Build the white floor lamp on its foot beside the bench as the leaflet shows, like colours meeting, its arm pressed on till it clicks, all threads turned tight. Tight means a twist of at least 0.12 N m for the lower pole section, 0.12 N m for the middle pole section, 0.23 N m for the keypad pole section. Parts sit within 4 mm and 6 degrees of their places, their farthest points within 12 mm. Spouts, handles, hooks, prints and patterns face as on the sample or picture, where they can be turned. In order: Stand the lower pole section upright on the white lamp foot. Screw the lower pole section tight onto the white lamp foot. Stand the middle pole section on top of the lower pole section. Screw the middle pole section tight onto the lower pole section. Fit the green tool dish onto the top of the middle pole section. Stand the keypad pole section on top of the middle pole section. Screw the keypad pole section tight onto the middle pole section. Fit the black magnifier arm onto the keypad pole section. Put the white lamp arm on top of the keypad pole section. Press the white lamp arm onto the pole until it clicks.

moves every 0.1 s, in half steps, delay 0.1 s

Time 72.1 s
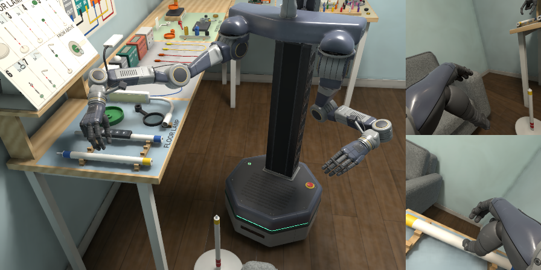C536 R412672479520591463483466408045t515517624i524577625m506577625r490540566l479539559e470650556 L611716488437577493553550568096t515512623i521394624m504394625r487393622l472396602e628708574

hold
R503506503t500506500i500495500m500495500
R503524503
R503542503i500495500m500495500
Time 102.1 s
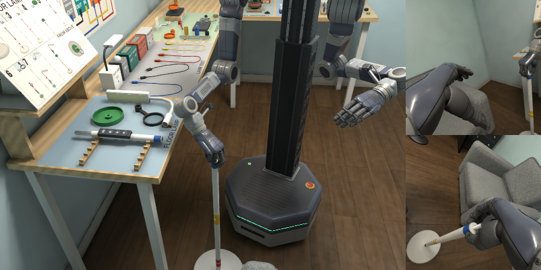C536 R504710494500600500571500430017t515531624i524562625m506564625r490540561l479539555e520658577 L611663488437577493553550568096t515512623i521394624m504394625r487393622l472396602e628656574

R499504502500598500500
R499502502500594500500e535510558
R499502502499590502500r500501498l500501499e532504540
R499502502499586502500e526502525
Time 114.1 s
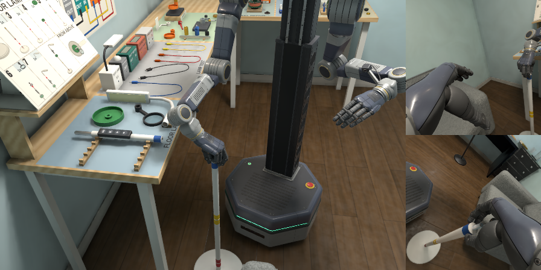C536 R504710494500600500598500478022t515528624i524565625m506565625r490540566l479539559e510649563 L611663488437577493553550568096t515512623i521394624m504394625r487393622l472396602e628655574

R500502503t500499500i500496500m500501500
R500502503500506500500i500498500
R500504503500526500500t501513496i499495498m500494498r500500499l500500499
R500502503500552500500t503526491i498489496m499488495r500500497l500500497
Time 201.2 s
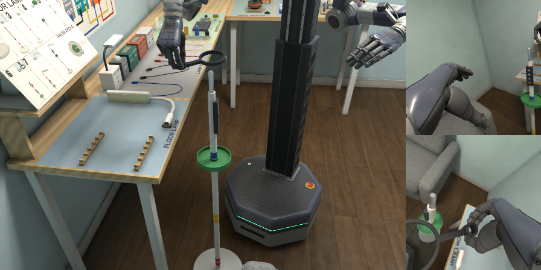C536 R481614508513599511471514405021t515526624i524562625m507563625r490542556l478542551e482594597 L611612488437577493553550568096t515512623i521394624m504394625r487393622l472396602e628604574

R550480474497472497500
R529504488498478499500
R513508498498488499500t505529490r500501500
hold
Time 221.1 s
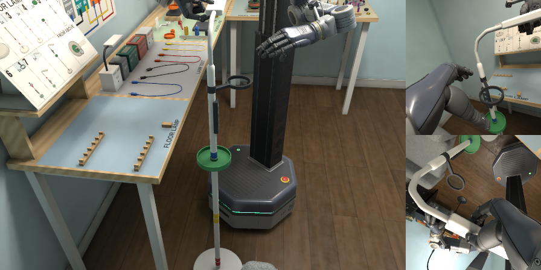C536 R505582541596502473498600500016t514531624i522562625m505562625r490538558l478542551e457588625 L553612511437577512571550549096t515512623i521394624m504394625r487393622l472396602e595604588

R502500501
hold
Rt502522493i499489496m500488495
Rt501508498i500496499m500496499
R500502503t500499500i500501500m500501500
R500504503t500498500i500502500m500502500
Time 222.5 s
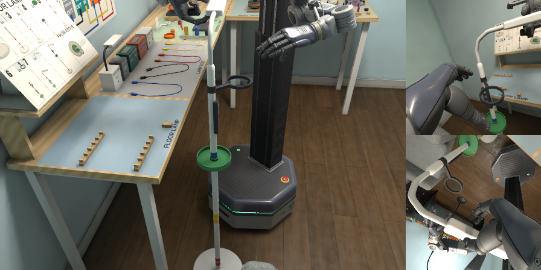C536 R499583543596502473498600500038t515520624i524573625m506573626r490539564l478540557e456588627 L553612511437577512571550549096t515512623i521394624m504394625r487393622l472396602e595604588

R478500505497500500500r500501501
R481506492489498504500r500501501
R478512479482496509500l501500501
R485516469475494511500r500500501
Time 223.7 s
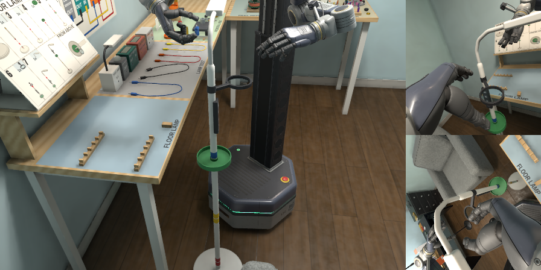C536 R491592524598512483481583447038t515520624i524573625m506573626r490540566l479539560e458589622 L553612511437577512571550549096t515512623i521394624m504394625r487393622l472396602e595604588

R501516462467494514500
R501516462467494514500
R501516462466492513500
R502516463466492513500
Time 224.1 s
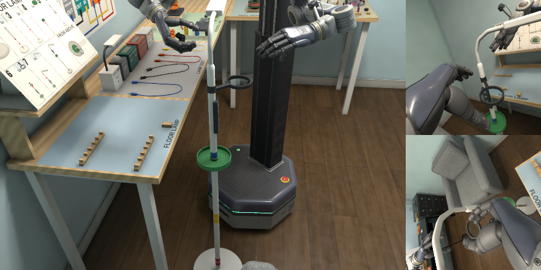C536 R491597515597518485477564427037t515521624i524573625m506573626r490540566l479539560e460589619 L553612511437577512571550549096t515512623i521394624m504394625r487393622l472396602e595604588

R504514461467494514500
R505516463467494514500
R504516464467492514500
R507520464467492514500
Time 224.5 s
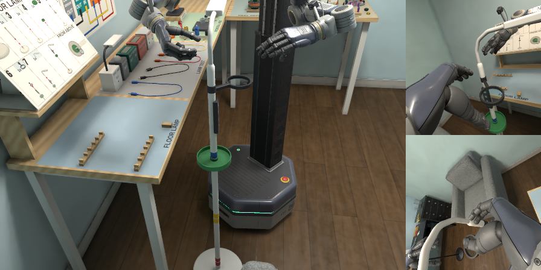C536 R491601506596525485476541412037t515521624i524573625m506573626r490540566l479539560e464589614 L553612511437577512571550549096t515512623i521394624m504394625r487393622l472396602e595604588

R511518465464492514500
R518518473464492514500
R524516481467494514500
R522510490473494511500
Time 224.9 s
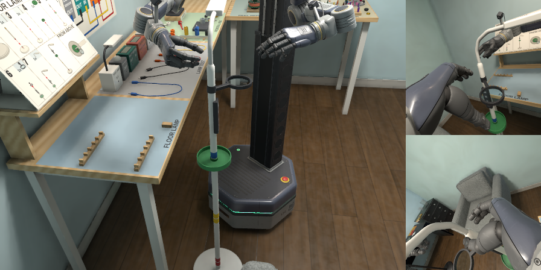C536 R494605498594531484479514403037t515521624i524573625m506573626r490540566l479539560e468590608 L553612511437577512571550549096t515512623i521394624m504394625r487393622l472396602e595604588

R514504499479494509500
R506500502488498505500
hold
hold
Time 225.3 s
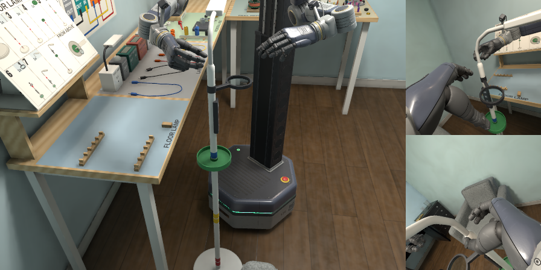C536 R497607497592534483482500402037t515521624i524573625m506573626r490540566l479539560e472591607 L554612511437577512571550549096t515512623i521394624m504394625r487393622l472396602e595604588

hold
hold
hold
R500498506
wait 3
R513502500t500505500i500495500m500494500
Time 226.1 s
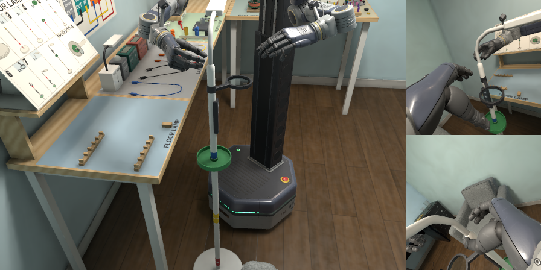C536 R497607497592534483482500402037t515521624i524573625m506573626r490540566l479539560e472591607 L553612511437577512571550549096t515512623i521394624m504394625r487393622l472396602e595604588

R523506498
R525506498t500505500i500495500m500494500
R520504498t500504500i500495500m500494500
R512502502t500504500i500495500m500494500
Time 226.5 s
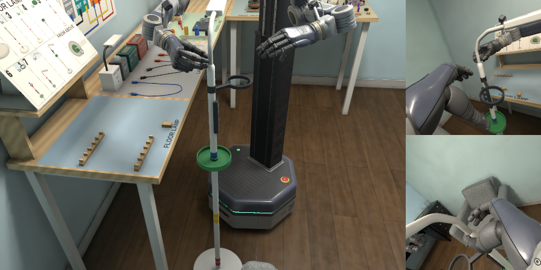C536 R500608496592534483482500402028t515525624i524568625m506567626r490540566l479539560e473592607 L553612511437577512571550549096t515512623i521394624m504394625r487393622l472396602e595604588

R506500502t500504500i500495500m500494500
R503500503t500504500i500495500m500494500
R503500503t500504500i500495500m500494500
R503500503t500504500i500495500m500494500
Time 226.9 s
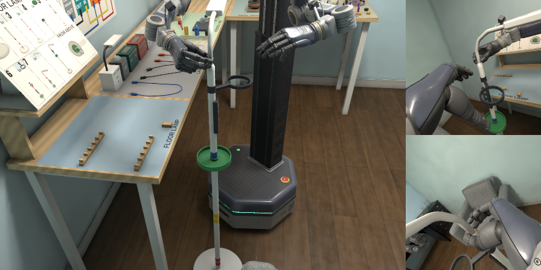C536 R502608496592534483482500402017t515530624i524562625m506560626r490540566l479539560e474593607 L553612511437577512571550549096t515512623i521394624m504394625r487393622l472396602e595604588

Rt500499500i500495500m500500499
R502502504i500495500
R502504504i500495500
R502510504t500510498i499497499m500494498r500500499
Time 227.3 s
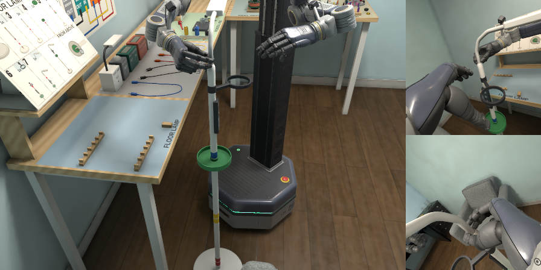C536 R502609496592534483482500402014t515529625i524557626m506559626r490540566l479539560e474593607 L553612511437577512571550549096t515512623i521394624m504394625r487393622l472396602e595604588

R502516504t502523493i498492496m499488496r500500497l501501498
R502520504t503534486i496486493m499483492l501500497
R502526504t504541479i496480490m498478488r500500497
R502532504t504542477i496480490m497477487r500500497l501500497
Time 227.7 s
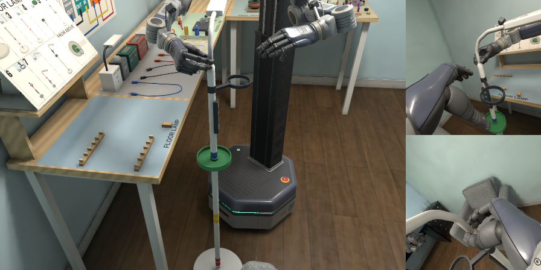C536 R502610496593533482481499402010t516532624i524556625m507559625r490540564l479539558e475593607 L554612511437577512571550549096t515512623i521394624m504394625r487393622l472396602e595604588

R502536504t504542477m496478488r500500497
Rr500500497l500500498
Rr500500497l500500498
hold
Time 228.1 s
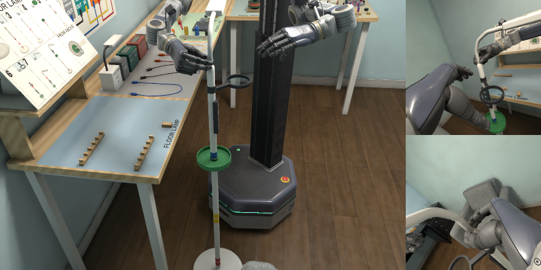C536 R502610496593533482481498402009t518533624i521556625m508559625r490540560l479539555e475593606 L554612512437577512571550549096t515512623i521394624m504394625r487393622l472396602e595604588

Rr500501497l500501498
R505536504
R505538504
R503542505r500501499l500501499
R503546505
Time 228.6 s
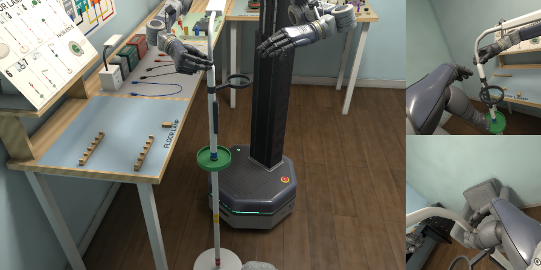C536 R502610496593532481481497402009t518533624i522556625m508559625r490540557l479540552e475593606 L554612512437577512571550549096t515512623i521394624m504394625r487393622l472396602e595604588

R503548505e500500500
Rr499501499l500501499e499500502
hold
hold
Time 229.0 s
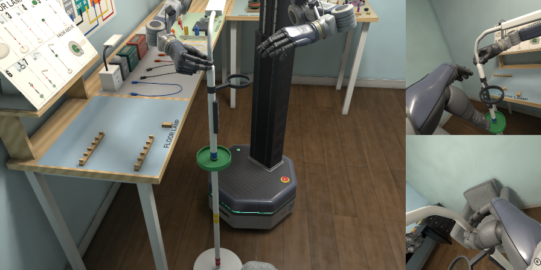C536 R502611496593532481481497402009t519533624i522556625m509559625r490542556l478542551e475592606 L554612512437577512571550549096t515512623i521394624m504394625r487393622l472396602e595604588

R505540504r500502499
R505534504
R505526504
R503520505
R503514505
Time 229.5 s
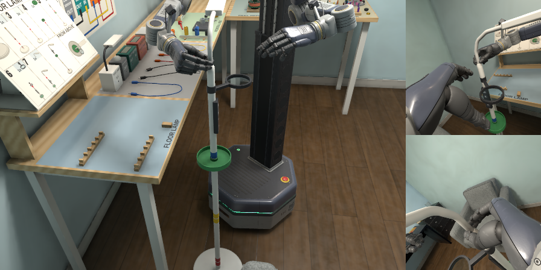C536 R502610496593533482481498402009t518533624i522556625m508559625r490543555l478542551e474592606 L554612511437577512571550549096t515512623i521394624m504394625r487393622l472396602e595604588

R503508505
R503502505
R502496504
R502490504
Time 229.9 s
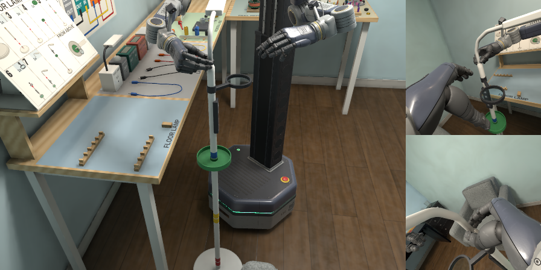C536 R502610496592534482481499402009t517533624i521556625m508559625r490543555l478542551e474593607 L553612511437577512571550549096t515512623i521394624m504394625r487393622l472396602e595604588

R502486504
R502486504
R502486504
hold
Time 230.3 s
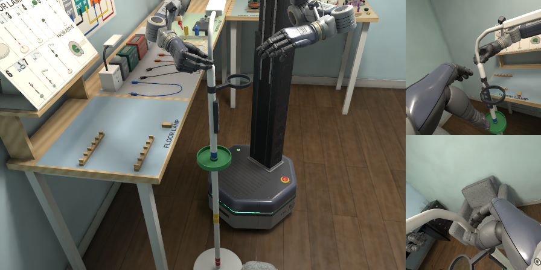C536 R503609496592535483482501402009t515534624i521556625m507559625r490543555l478542551e474593607 L553612511437577512571550549096t515512623i521394624m504394625r487393622l472396602e595604588

Rt508541477
Rt506532486i499483493m498483492
R499490504t502512497i500494498m499494498
Rt500499500i500501500m500501500
R500492506t501498500i500502500m499503500
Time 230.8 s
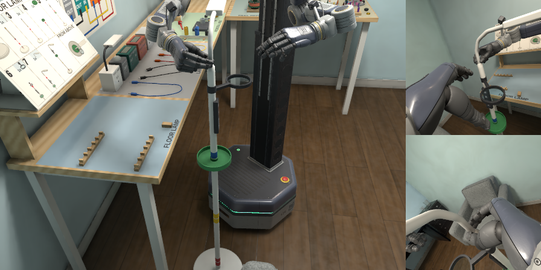C536 R503609496592535483481501402009t514533624i520556625m509558625r490543555l478542551e474593607 L553612511437577512571550549096t515512623i521394624m504394625r487393622l472396602e595604589

R500500506t502498500i500504500m500504500
Rt502497500i499504500m500505500
R499508504t501490500i501512500m500511500r500498504l501498502
R497506503t501483500i502519500m500518500l500499503
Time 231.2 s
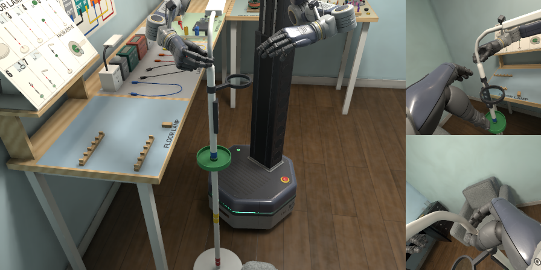C536 R503608496592534483482500402016t514530624i520560626m508562625r490543555l478542551e474592607 L554612511437577512571550549096t515512623i521394624m504394625r487393622l472396602e595604589

R497504503t501481500i502521500m500520500r500498507l501498506
R499502504t500487500i502515500m499514500r500500504l500499504
R496500505r500500503
R486500507t500498500r500500502l500500502
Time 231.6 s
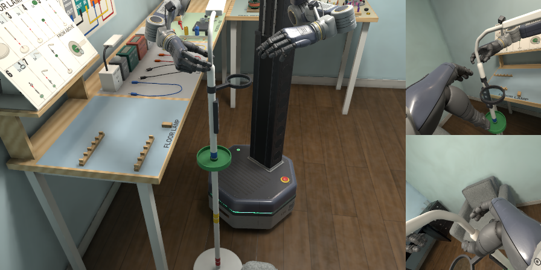C536 R502609496592534483482500402056t515511624i522582626m507583625r490541562l478540556e474592607 L553612511437577512571550549096t515512623i521394624m504394625r487393622l472396602e595604588

R475498508r500500502
R458498509r500500502
R443498512r500500502l501500502
R439494514
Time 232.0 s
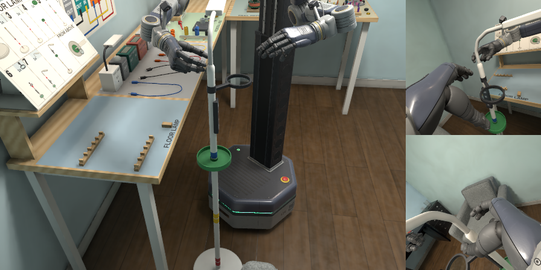C536 R497609497592534483482500402060t515509624i523584626m507585625r490541564l478539558e472591607 L554612511437577512571550549096t515512623i521394624m504394625r487393622l472396602e595604588

R446492512r500499501
R460494508r500499501
R476494503
R492496504
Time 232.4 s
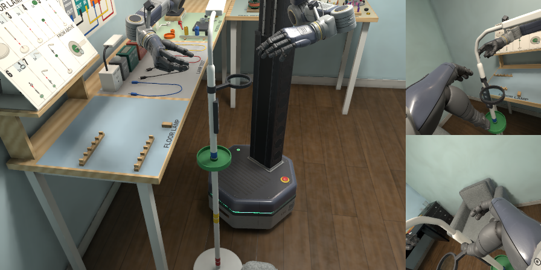C536 R484608499592534483482500402060t515509624i523584626m507585625r490540566l479539560e468588606 L553612511437577512571550549096t515512623i521394624m504394625r487393622l472396602e595604588

hold
hold
hold
hold
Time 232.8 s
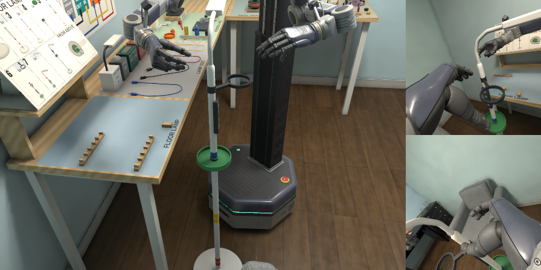C536 R483607499592534483482500402060t515509624i523584626m507585625r490540566l479539560e468587606 L553612511437577512571550549096t515512623i521394624m504394625r487393622l472396602e595604588

hold
hold
hold
hold
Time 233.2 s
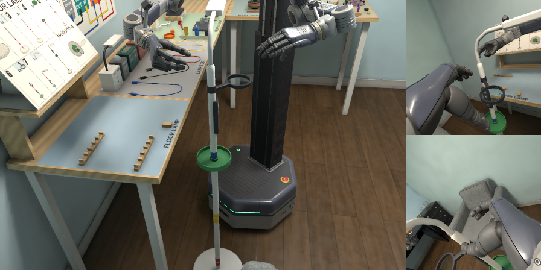C536 R483607499592534483482500402060t515509624i523584626m507585625r490540566l479539560e468587606 L553612511437577512571550549096t515512623i521394624m504394625r487393622l472396602e595604588

hold
hold
hold
hold
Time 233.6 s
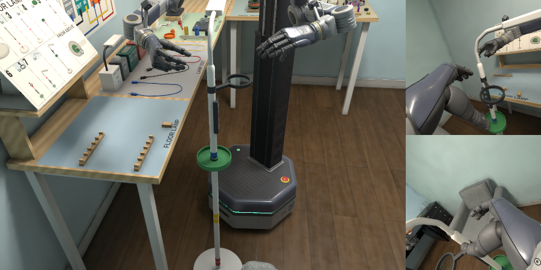C536 R483607499592534483482500402060t515509624i523584626m507585625r490540566l479539560e468587606 L553612511437577512571550549096t515512623i521394624m504394625r487393622l472396602e595604588

done
